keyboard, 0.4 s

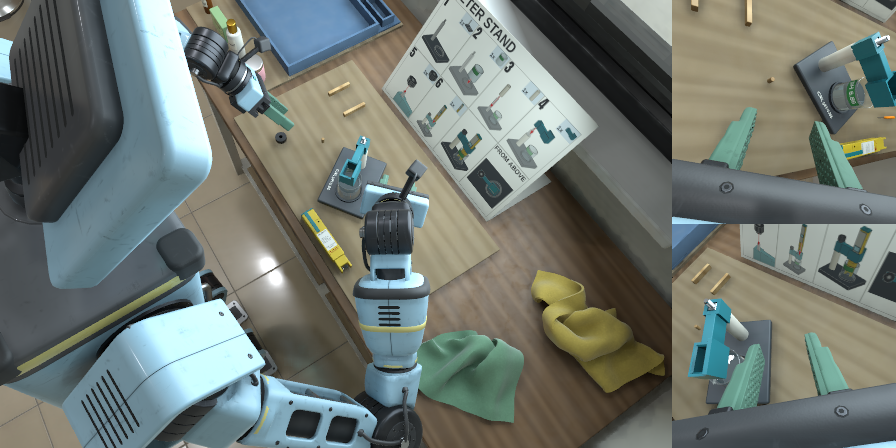R 131 809 402, 19 66 72, 97 0 -25, 40. L -99 846 580, 64 75 -14, 28 -40 -87, 52. Base. Camera 965, 1 93 37, 100 -1 0

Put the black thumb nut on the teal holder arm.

R> d1 L> a5 f13 w2 k4 q9 j12
